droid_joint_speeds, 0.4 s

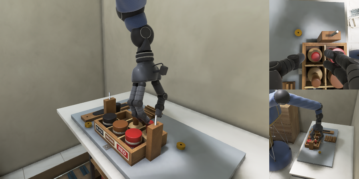R joints 120 22 -132 100 -73 18 -22, 777 -230 135, -4 -28 -96, -100 1 3, 47, tips 0 -35 177, 15 34 178, -15 35 178. Torso joints 535. Base. Camera 445 -565 376, 58 75 -31, 80 -60 3

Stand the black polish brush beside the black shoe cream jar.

[0.04, -0.05, 0.26, -0.06, -0.04, 0.23, 0.68, 0.69, 0.000, 0.000, 0.000, 0.000, 0.000, 0.000, 0.000, 0.000, 0.000, 0.001, 0.000, 0.000, 0.000]
